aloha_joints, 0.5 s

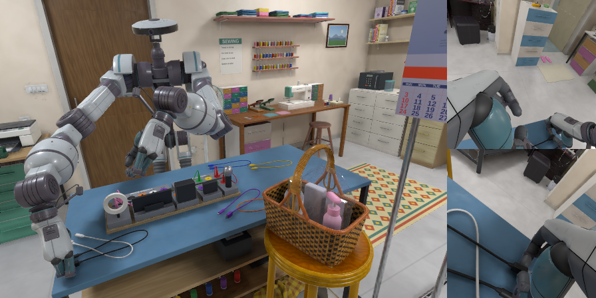R joints 84 22 -61 32 71 -55 -18, 966 -284 1, -15 -5 -99, 92 36 -16, 0, tips 24 43 133, 27 70 135, 9 55 81. L joints 76 8 -34 73 41 -76 62, 916 -80 275, -5 -66 -75, -96 -18 22, 9, tips 24 -37 133, 26 -79 136, 8 -54 92. Torso joints 519. Base. Camera 1617 83 576, -92 16 -35, 19 98 -4
[1.320, 0.147, -0.586, 1.272, 0.717, -1.323, 1.085, 0.08, 0.024, -0.037, 0.133, 0.026, -0.079, 0.136, 0.008, -0.054, 0.092, 1.460, 0.376, -1.070, 0.560, 1.240, -0.952, -0.306, 0.00, 0.024, 0.043, 0.133, 0.027, 0.070, 0.135, 0.009, 0.055, 0.081, 0.519, 0.000, 0.000, 0.000]

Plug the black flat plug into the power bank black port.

[1.339, 0.121, -0.599, 1.250, 0.667, -1.395, 1.196, 0.08, 0.024, -0.037, 0.133, 0.026, -0.079, 0.136, 0.008, -0.054, 0.092, 1.471, 0.431, -1.060, 0.702, 1.224, -1.026, -0.198, 0.00, 0.025, 0.049, 0.131, 0.028, 0.065, 0.133, 0.009, 0.056, 0.079, 0.519, 0.000, 0.000, 0.000]
